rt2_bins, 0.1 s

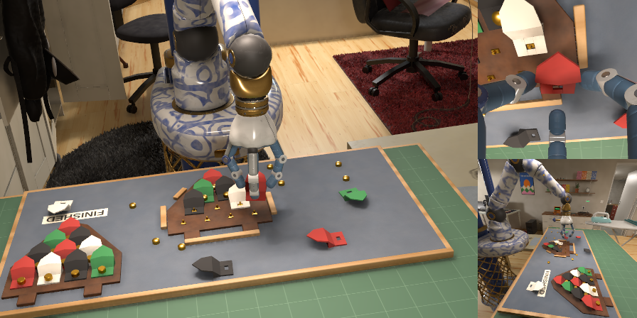R 534 66 84, 7 -4 -100, 64 77 2, 44, tips 0 -31 146, 27 16 146, -24 14 146. Base. Camera 1541 -43 707, -87 7 -49, 12 99 -8

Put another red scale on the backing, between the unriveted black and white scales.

0 121 113 126 131 131 136 204 128 128 128 128 128 128 128 128 128 128 128 128
